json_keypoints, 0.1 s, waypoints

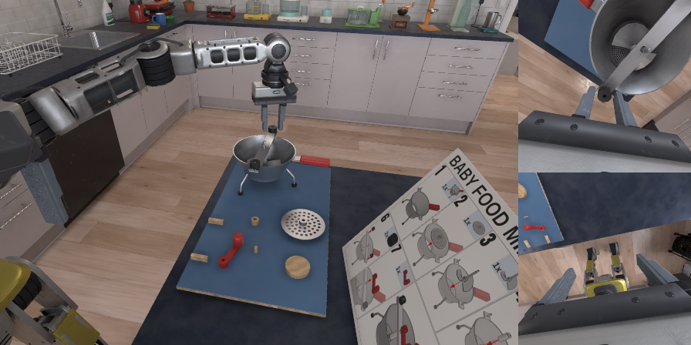R 331 -80 1222, 0 0 -100, 0 -100 0, 110. L 470 582 1044, 0 0 -100, -93 -37 0, 34. Base. Camera 574 -219 1438, -14 81 -57, 98 18 2
{"right": {"points": [331.5, -80.5, 1342.0, 331.5, -15.3, 1222.1, 331.5, -145.3, 1221.9]}, "left": {"points": [469.6, 581.6, 1163.7, 444.7, 571.5, 1043.7, 494.4, 591.6, 1043.7]}, "base": [0.0, 0.0, 0.000]}

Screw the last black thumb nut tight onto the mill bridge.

{"right": {"points": [331.4, -80.4, 1341.8, 331.4, -15.3, 1221.9, 331.4, -145.3, 1221.8]}, "left": {"points": [469.8, 581.4, 1163.8, 457.0, 557.6, 1043.8, 482.3, 604.8, 1043.7]}, "base": [0.2, -0.2, 0.000]}
